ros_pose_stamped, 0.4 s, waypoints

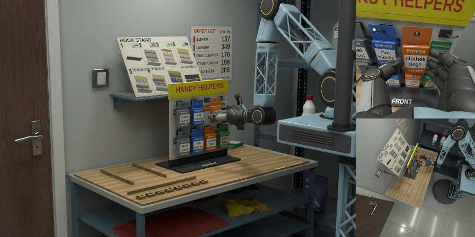R 740 -59 248, 99 -3 -11, -3 -100 3, 59, tips 0 -43 175, 30 40 178, 0 40 178, -30 40 178. Base. Camera -947 1688 658, 74 -65 -17, -66 -75 0
pose: {position: {x: 0.7399, y: -0.0593, z: 0.2476}, orientation: {x: 0.746, y: -0.002, z: 0.665, w: 0.019}}
gripper: {position: 0.0594}
thumb: {thumb_x: 0.0000, thumb_y: -0.0427, thumb_z: 0.1755}
index: {index_x: 0.0303, index_y: 0.0401, index_z: 0.1777}
middle: {middle_x: 0.0000, middle_y: 0.0400, middle_z: 0.1779}
ring: {ring_x: -0.0303, ring_y: 0.0402, ring_z: 0.1778}
base: {forward: 0.0000, left: 0.0000, turn_left: 0.000}

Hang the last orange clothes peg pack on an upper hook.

pose: {position: {x: 0.7617, y: -0.0617, z: 0.2461}, orientation: {x: 0.791, y: 0.007, z: 0.611, w: 0.025}}
gripper: {position: 0.0446}
thumb: {thumb_x: 0.0000, thumb_y: -0.0395, thumb_z: 0.1750}
index: {index_x: 0.0303, index_y: 0.0395, index_z: 0.1773}
middle: {middle_x: 0.0000, middle_y: 0.0387, middle_z: 0.1775}
ring: {ring_x: -0.0303, ring_y: 0.0393, ring_z: 0.1772}
base: {forward: -0.0001, left: 0.0000, turn_left: 0.000}
